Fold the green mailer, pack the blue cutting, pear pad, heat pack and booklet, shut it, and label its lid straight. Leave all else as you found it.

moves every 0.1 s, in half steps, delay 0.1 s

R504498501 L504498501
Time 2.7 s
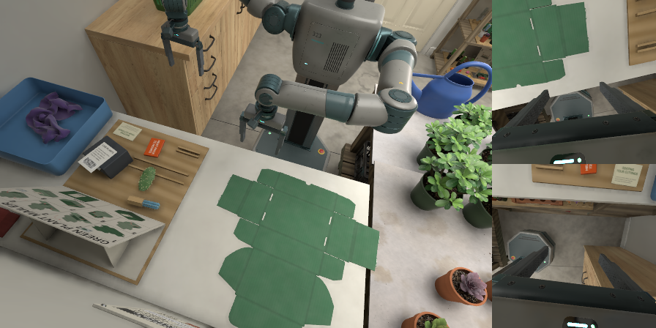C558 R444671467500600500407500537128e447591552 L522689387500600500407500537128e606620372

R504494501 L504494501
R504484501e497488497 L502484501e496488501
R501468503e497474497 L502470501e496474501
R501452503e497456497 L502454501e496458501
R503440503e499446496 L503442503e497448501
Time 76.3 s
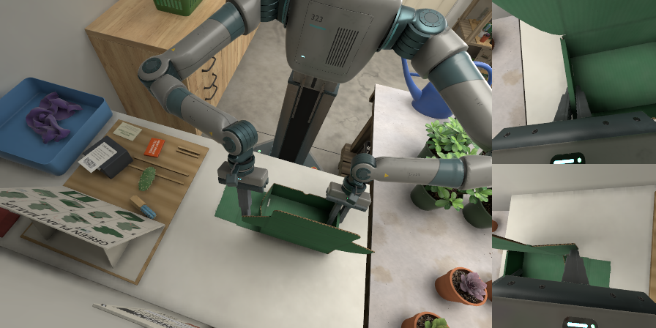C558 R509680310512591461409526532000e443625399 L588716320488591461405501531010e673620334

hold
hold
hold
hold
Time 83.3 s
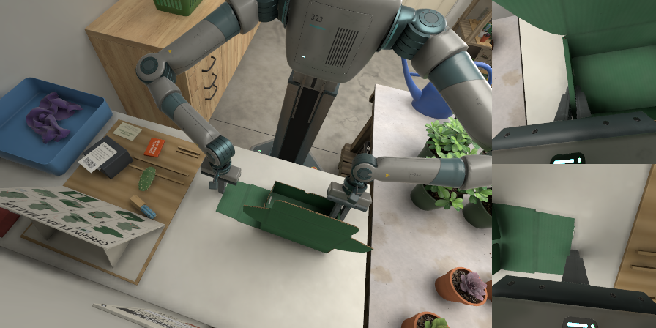C558 R488718353499600500405499532000e433635416 L588716320487591460405500532010e674620335

R511452497
R516450497499500496500
R525452493495500484500
R532456493491498470500
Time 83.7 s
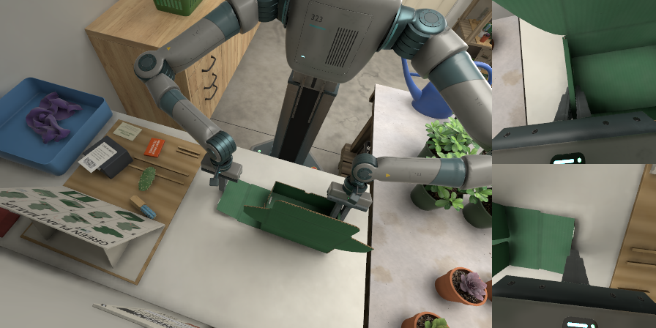C558 R490711352501600499405501532000e432632416 L589716320487591460405500531010e674620335

R538458491486498458500e471496545
R545460489483500453500e472500550
R555462486483500453500
R564466483483500453500
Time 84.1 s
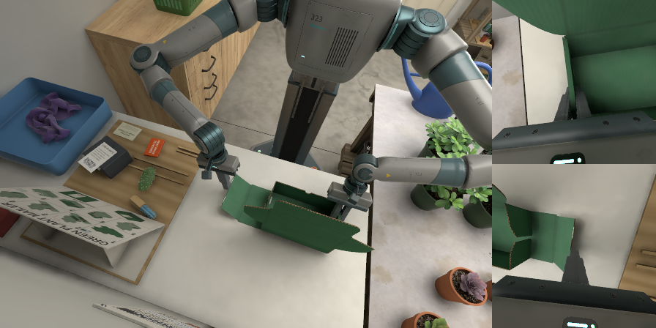C558 R495704350525597491409526531000e427631424 L589716320487591460405500531010e674620335

R571476481487500456500
R576488478487500460500
R577496476
R579510477494500486500
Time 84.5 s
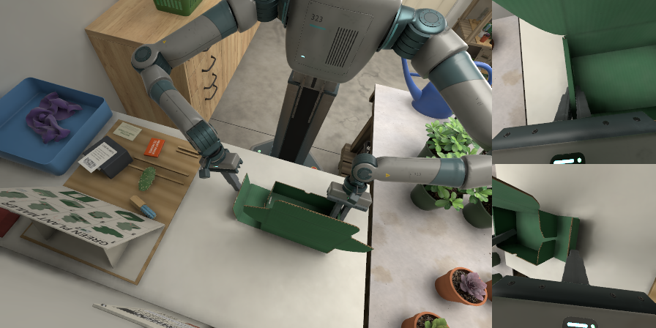C558 R507701346545588485417548528000e428636426 L588716320487591460405500531010e674620335

R574522477
R560526483
R509508499499500496500
R455488517497500491500
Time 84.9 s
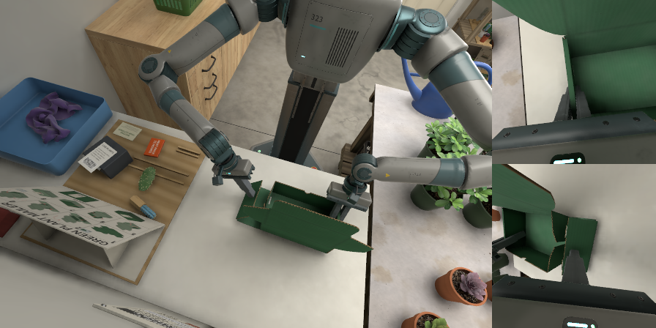C558 R517704343548586484418550527000e433641421 L588716320487591460405500531010e674620335

R413484531494500486500
R401498536493500481500e451488594
R419530531494500479500e468506580
R445556520495500484500
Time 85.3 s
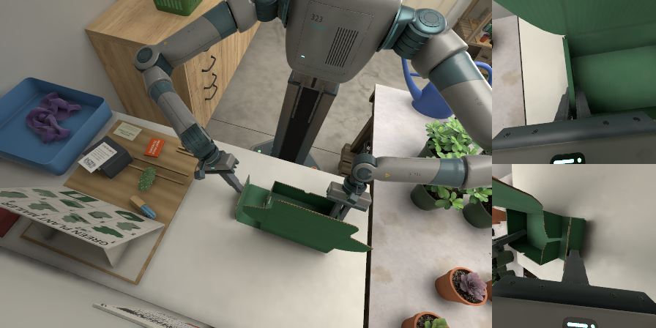C558 R502704348556581481423559526000e425639436 L588716320487591461405500531010e674620335

R487574507497500495500
R521572494501500509500
R544554487506500521500
R548530486510500528500
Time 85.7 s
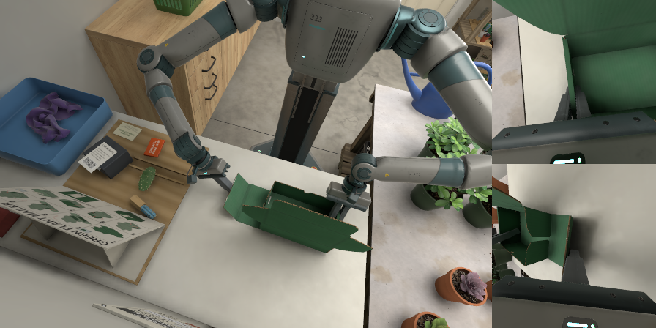C558 R503716348555582482423558526000e428644435 L588716320487591461405500532010e674620335

R535510490507502523500
hold
R506498500500500506500
R504498501
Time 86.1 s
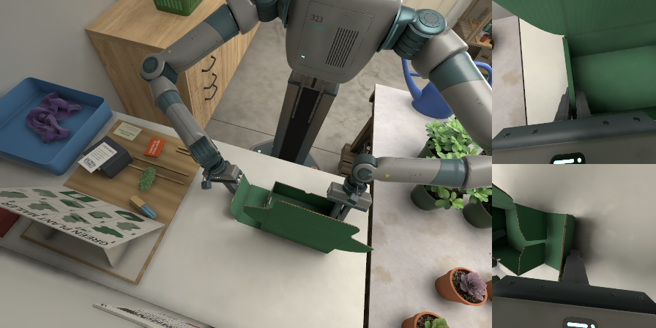C558 R507718347546587484417548528000e431644428 L589716320487591460405500531010e674620335

hold
hold
R506486500499500497500 L497498503500500500490
R508474501499500496500
R511460499
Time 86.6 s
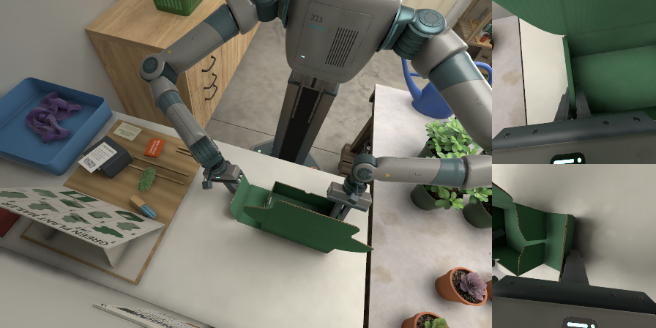C558 R507717346545588484417548528000e431643428 L589716320487591460405500531009e674620335

R518450497499500496500
R525444495498500493500
R532442493497500491513e499484489
R534448492494500486500e497488495
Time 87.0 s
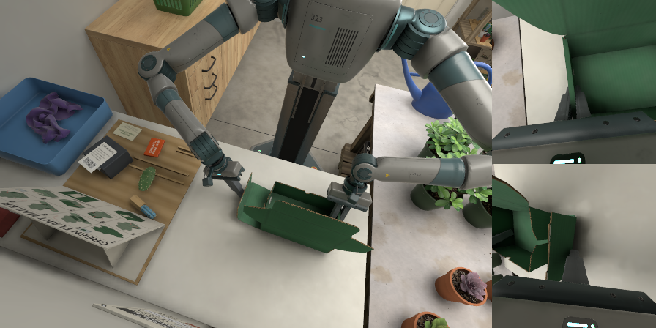C558 R509709346547587484418550528000e430641427 L589716320487591460405500531009e674620335

R537456491493500483516e501498496
R539466489493500481500
R543472489492500479511
R546480487493500477500
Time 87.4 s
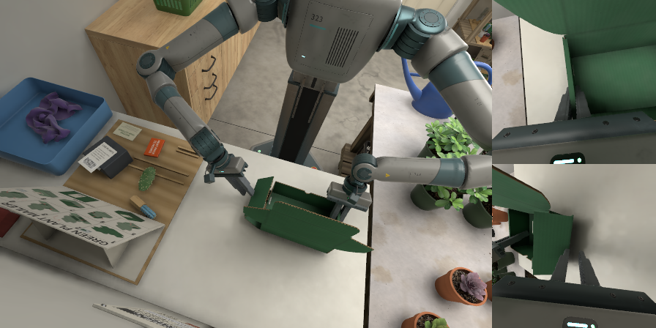C558 R515702344555581481423558526034e430641427 L589716320487591460405500531009e674620335

R548486488493500477508
R546484487492500479500
R543480489493500481500
R546482487
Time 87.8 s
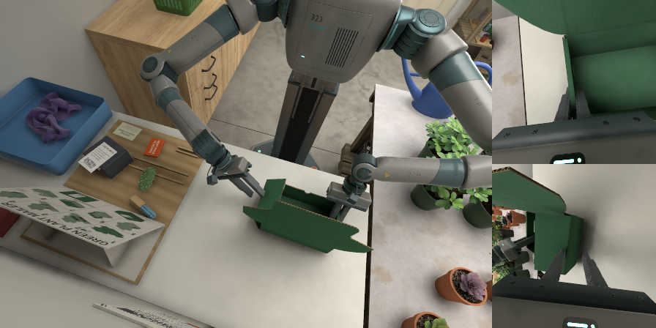C558 R523699341565573477431569523042e432645427 L588716320487591460405500531009e674620335

R548490486501500498500
R549498484502502507500
R546502487502502513507
R536504492503504524500
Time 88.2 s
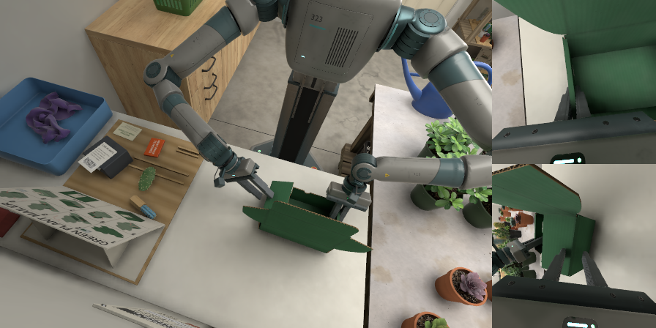C558 R530698338566572477432570523042e436646421 L588716320487591460405500531009e674620335

R527506496504504535511
R517506499503506543500
R513508500500508546503e538466426
R510510501498510546500
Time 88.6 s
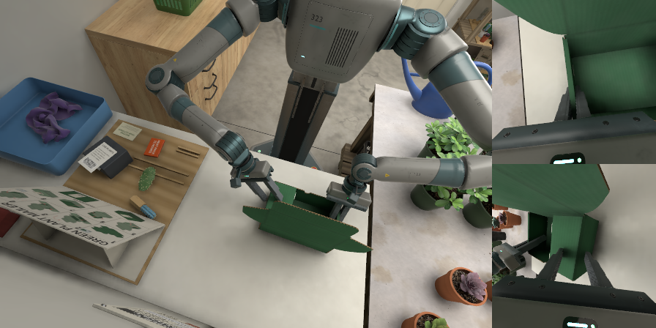C558 R535699338550584478421555526057e441642410 L588716320487591460405500531009e674620335

R508512501496510547500
R508514502496508547500
R505518504494506546500
R503520503492506546500
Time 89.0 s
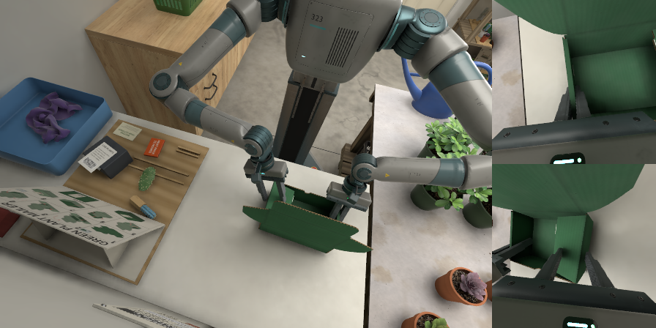C558 R536702338525593474410532530057e449639399 L588716320487591460405500531009e674620335

R501524504490506545495
R500526506486504546500
R498530508482504543495e564508455
R495538503483502533500
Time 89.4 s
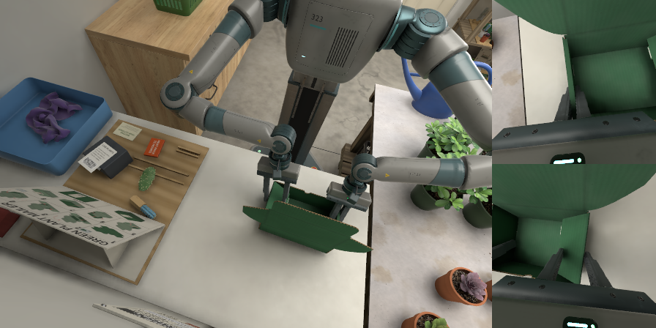C558 R536706338499595468406510531048e460639390 L588716320487591460405500531009e674620335

R492542498485502520500
R492534498490500512500
R494516500494500505482
R489504503
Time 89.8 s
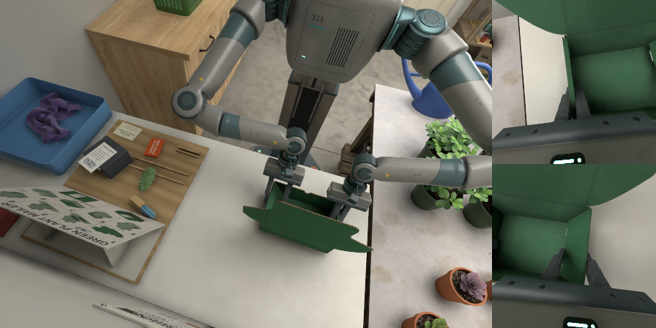C558 R535712338486591460405499532037e464642389 L589716320487591460405500531009e674620335

R489502503498500499490
R482500505500500500490
R482498505500500500490
R482496505500500500490
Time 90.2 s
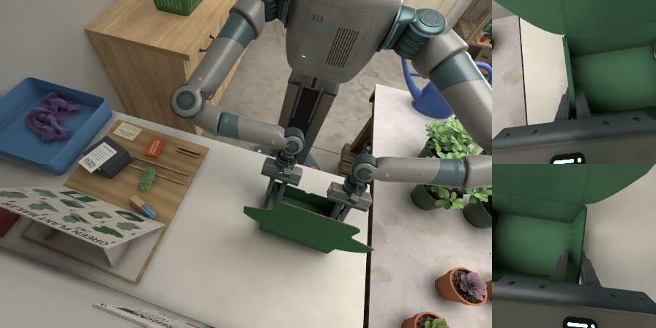C558 R533712338487590460405500532020e461642391 L589716320487591460405500531009e674620335

R489494503500500500490
R493494502499502502491
R497494501499502502494
R497496501500500500494
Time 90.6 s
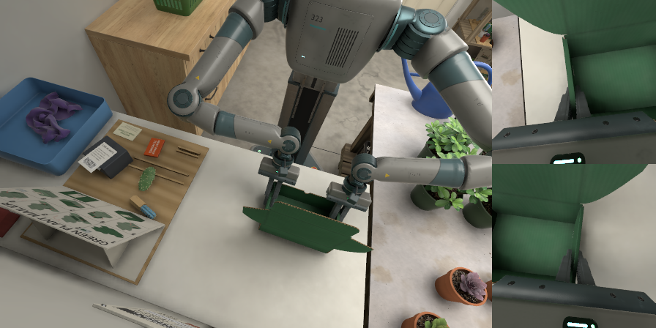C558 R532712338487590460405500532011e460642391 L588716320487591461405500531009e674620335

R497496501500500500495
R497498501500500500495
hold
hold
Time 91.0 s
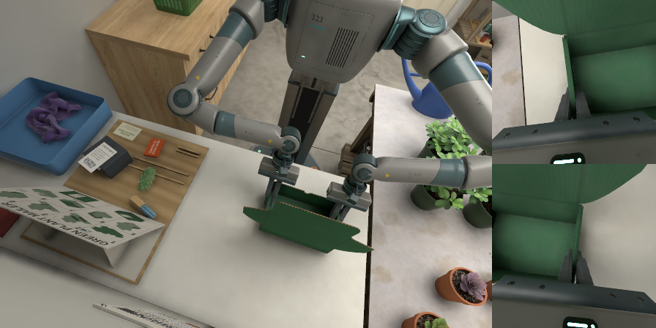C558 R531712338487591460405500531008e460642391 L588716320487591461405500531009e674620335

hold
hold
hold
R499514502498502499507 L499498502498502499507
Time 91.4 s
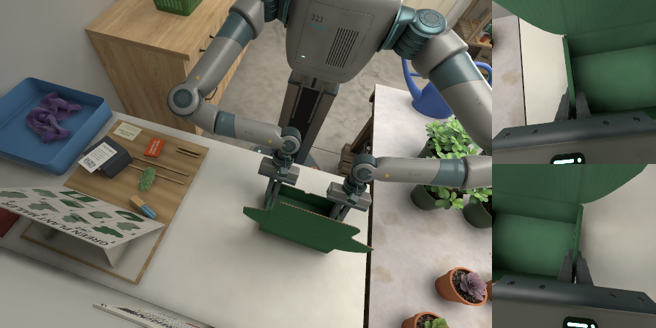C558 R531712338486591460405499531008e460642391 L588716320487591461405500531009e674620335

R499528502e505512504
R499530504500502500507
R499526504502502501507
L497498501500500500507
